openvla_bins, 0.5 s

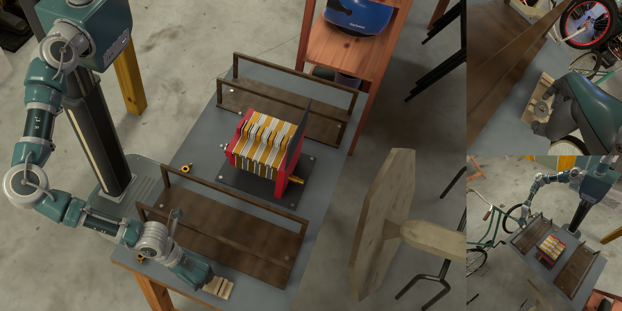R -100 341 1253, 0 56 83, 93 31 -21, 28, tips 15 17 124, 15 76 125, 6 44 74, -10 40 67, -22 39 60. Base. Camera 2048, 0 -57 -82

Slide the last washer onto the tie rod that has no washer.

128 128 128 128 128 128 39 129 134 128 128 120 128 128 128 129 128 128 128 129 128 128 128 128 128
